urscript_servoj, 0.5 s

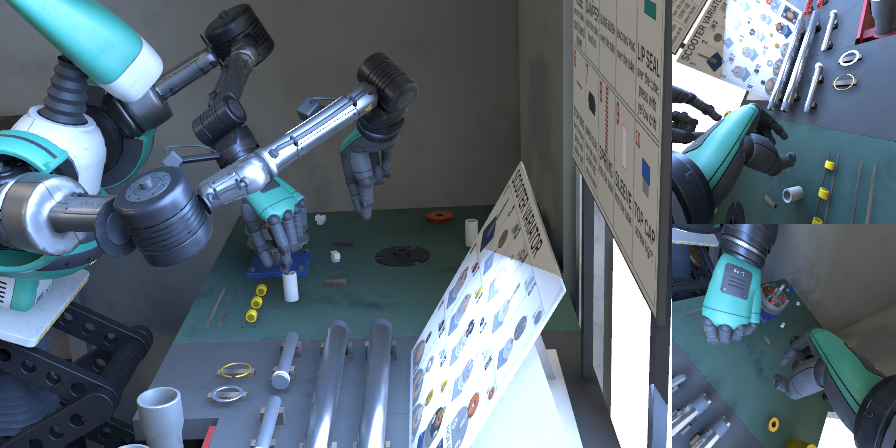R joints 113 35 -69 69 120 -99 -67, 585 -125 173, 0 1 -100, -35 94 0, 7, tips 15 30 124, 15 62 125, 6 43 74, -10 40 66, -21 39 59. L joints 140 13 -103 111 81 -57 60, 454 -134 97, 5 7 -100, -71 71 1, 13, tips 15 -27 125, 15 -67 125, 7 -43 74, -10 -40 66, -22 -39 59. Torso joints 93. Base. Camera 688 -1533 626, -10 94 -32, 99 8 -7
servoj([1.9719, 0.6030, -1.2070, 1.2034, 2.1006, -1.7328, -1.1639]) # right
rq_move(235) # right
set_thumb([0.015, 0.030, 0.124]) # right
set_index([0.015, 0.062, 0.125]) # right
set_middle([0.006, 0.043, 0.074]) # right
set_ring([-0.010, 0.040, 0.066]) # right
set_little([-0.021, 0.039, 0.059]) # right
servoj([2.4394, 0.2242, -1.7902, 1.9428, 1.4070, -0.9995, 1.0454]) # left
rq_move(222) # left
set_thumb([0.015, -0.027, 0.125]) # left
set_index([0.015, -0.067, 0.125]) # left
set_middle([0.007, -0.043, 0.074]) # left
set_ring([-0.010, -0.040, 0.066]) # left
set_little([-0.022, -0.039, 0.059]) # left
set_torso([0.093])
set_base([0.000, 0.000, 0.0000])

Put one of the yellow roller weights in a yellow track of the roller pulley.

servoj([1.9712, 0.6035, -1.2071, 1.2031, 2.1008, -1.7332, -1.1648]) # right
servoj([2.1925, 0.5270, -1.6973, 2.0138, 1.7612, -0.8423, 0.0082]) # left
rq_move(220) # left
set_little([-0.021, -0.039, 0.059]) # left
